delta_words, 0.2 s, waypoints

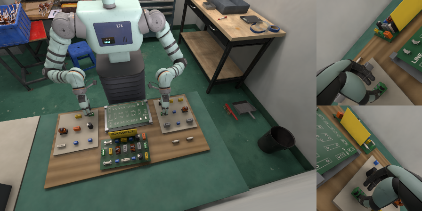R -359 695 463, 0 100 0, 23 0 -97, 20, tips 13 23 104, 20 56 105, 5 56 105. L 63 696 480, 0 100 0, -22 0 98, 20, tips 13 -23 104, 20 -56 105, 5 -56 105. Base. Camera 757, 4 80 60, 100 -5 0

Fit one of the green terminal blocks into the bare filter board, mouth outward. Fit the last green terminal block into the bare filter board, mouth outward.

R down 11 near 1 open 2t500498500i500501500m500501500 L down 10 tipaway 0 open 2t500502500i500499500m500499500 B500500500
